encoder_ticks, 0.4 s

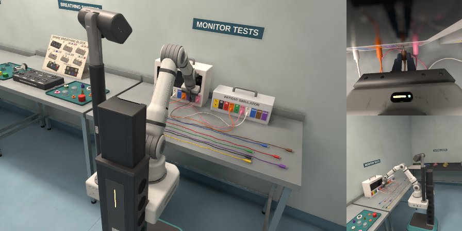R joints -4 26 98 -5 31 10, 690 33 879, 42 -2 -91, -3 -100 0, 13. Torso joints 351. Base. Camera -748 -417 1557, 82 32 -47, 40 -91 7
2003,2349,3167,1989,2398,2158,13,351,0,0,2048

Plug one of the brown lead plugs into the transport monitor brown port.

2005,2372,3132,1992,2410,2152,0,351,0,0,2048
